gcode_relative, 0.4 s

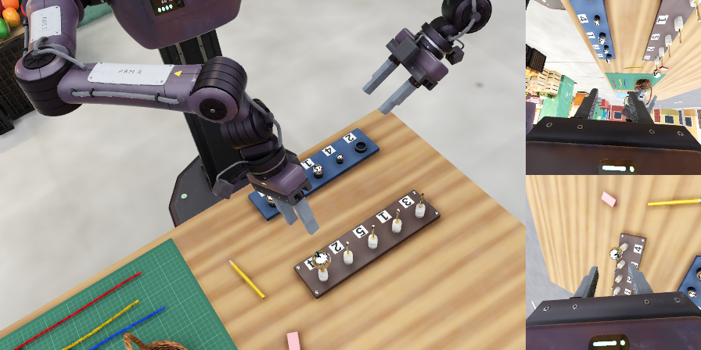R 643 25 180, 41 17 -89, -83 -34 -45, 50. L 495 255 235, 0 -79 -61, 100 0 0, 50. Camera 1107 -106 951, -60 11 -79, 37 92 -15

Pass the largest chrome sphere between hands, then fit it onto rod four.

T1 G91 G1 X-8.4 Y-2.8 Z22.2
